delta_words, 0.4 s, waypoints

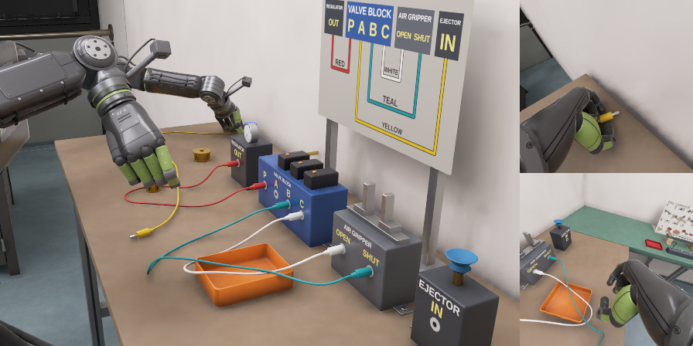R -130 312 774, 40 91 14, 33 0 -94, 13, tips 17 27 106, 17 67 108, 7 43 74, -10 40 66, -21 39 60. L -50 511 1675, 42 91 3, 7 0 -100, 13, tips 18 -27 106, 17 -67 108, 6 -44 74, -10 -41 66, -21 -39 60. Base. Camera 508, 0 36 93, 100 0 0

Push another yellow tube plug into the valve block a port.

R right 0t500499500i500500500m500500500r500500500l500500500 L right 0 close 7t500495500i501505500m500500499r500500500l501500499 B500500500
